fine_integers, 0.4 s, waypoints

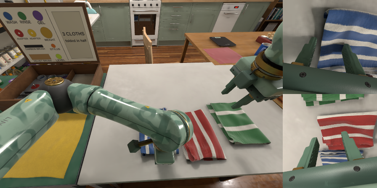R 465 -288 945, 17 1 -98, -97 -18 -17, 45. L 366 -60 780, 13 1 -99, 99 1 13, 50. Base. Head 0 46. Camera 219 0 1217, 70 0 -72, 0 -100 0
46492,-28772,94491,-23146,19357,-1966,4468,36603,-6006,77964,21494,21659,1594,5048,0,0,0,2,7998

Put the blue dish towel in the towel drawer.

46495,-28772,94490,-23145,19357,-1966,4468,36630,-5927,77705,21493,21654,1595,5048,0,1,-2,10,7999
